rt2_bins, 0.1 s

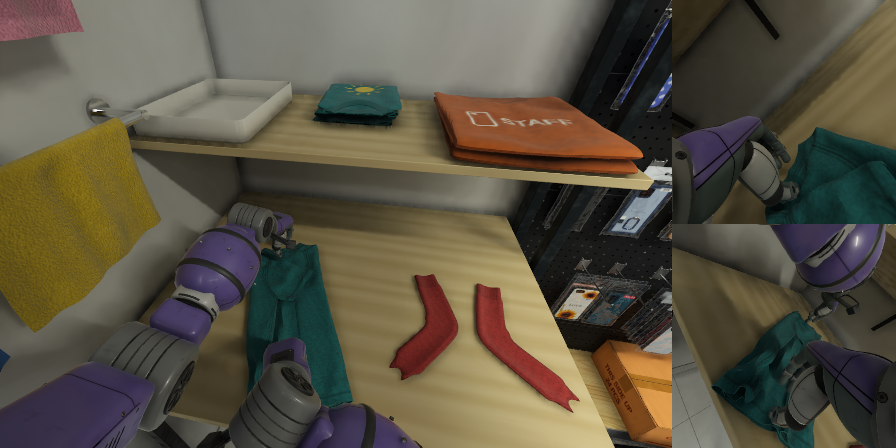R 363 129 838, 7 -12 -99, 91 42 2, 32, tips 16 22 124, 21 71 125, 4 67 125, -12 68 121. L 698 254 839, 15 12 -98, -99 9 -14, 30, tips 16 -23 124, 21 -67 125, 4 -67 126, -13 -68 121. Base. Head 10 38. Camera 158 15 1360, 78 14 -62, 17 -98 0

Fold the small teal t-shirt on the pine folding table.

0 128 118 132 130 128 126 184 128 128 128 128 128 128 128 128 128 128 128 128 115 124 132 126 129 126 184 128 128 128 128 128 128 128 128 128 128 128 128 128 128 128 128 128
